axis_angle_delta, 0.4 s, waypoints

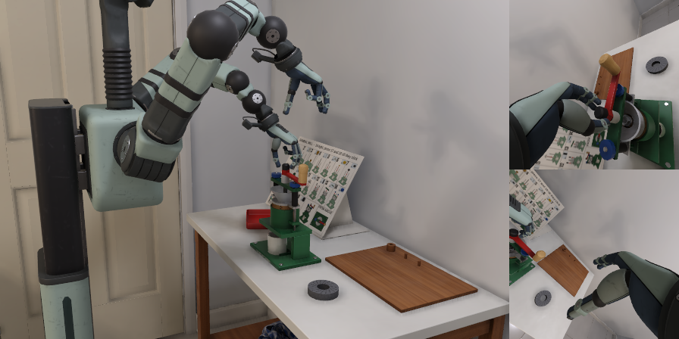R 454 -194 465, 0 0 -100, 100 0 0, 81, tips 13 -11 103, 20 89 104, 5 90 105, -9 34 56. L 512 14 281, 1 0 -100, -78 63 0, 27, tips 13 -19 104, 20 -59 105, 5 -59 105, -8 -34 56. Base. Camera -131 -1227 609, 39 89 -24, 92 -40 0

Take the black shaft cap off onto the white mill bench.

right position: 0.0 0.0 0.0; rotation: -0.05 -1.00 0.08 0.1; thumb: 0.0 0.0 0.0; index: 0.0 0.0 0.0; middle: 0.0 0.0 0.0; ring: 0.0 0.0 0.0
left position: 0.0 0.0 -0.4; rotation: 0.20 0.27 0.94 0.5; gripper: 1.4; thumb: 0.0 -0.6 0.0; index: 0.0 0.8 0.0; middle: 0.0 0.8 0.0; ring: 0.1 0.0 -0.1
base: 0.0 0.0 0.0
